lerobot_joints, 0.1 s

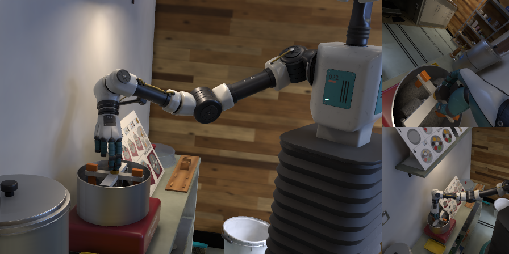R joints 53 34 56 58 -98 -66, 568 -433 249, 0 0 -100, 57 82 0, 45, tips 15 17 125, 24 77 126, 6 76 126, -10 40 66, -22 39 59. Torso joints 359. Base. Camera 1291 478 692, -73 -63 -27, -67 74 8
{"j1.pos": 52.7, "j2.pos": 33.6, "j3.pos": 56.3, "j4.pos": 57.5, "j5.pos": -97.8, "j6.pos": -65.7, "grip.pos": 47, "thumb_x.pos": 15.0, "thumb_y.pos": 16.8, "thumb_z.pos": 124.5, "index_x.pos": 23.8, "index_y.pos": 77.0, "index_z.pos": 125.7, "middle_x.pos": 5.9, "middle_y.pos": 76.5, "middle_z.pos": 125.6, "ring_x.pos": -9.8, "ring_y.pos": 40.4, "ring_z.pos": 66.1, "little_x.pos": -21.5, "little_y.pos": 39.4, "little_z.pos": 59.4, "t1.pos": 359.1, "forward.pos": 0.0, "left.pos": 0.0, "turn_left.pos": 0.0}

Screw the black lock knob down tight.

{"j1.pos": 59.0, "j2.pos": 31.9, "j3.pos": 46.3, "j4.pos": 54.9, "j5.pos": -101.4, "j6.pos": -77.0, "grip.pos": 47, "thumb_x.pos": 15.0, "thumb_y.pos": 17.0, "thumb_z.pos": 124.5, "index_x.pos": 23.8, "index_y.pos": 76.8, "index_z.pos": 125.7, "middle_x.pos": 5.9, "middle_y.pos": 76.4, "middle_z.pos": 125.7, "ring_x.pos": -9.8, "ring_y.pos": 40.6, "ring_z.pos": 66.2, "little_x.pos": -20.8, "little_y.pos": 38.8, "little_z.pos": 59.5, "t1.pos": 359.1, "forward.pos": 0.0, "left.pos": 0.0, "turn_left.pos": 0.0}
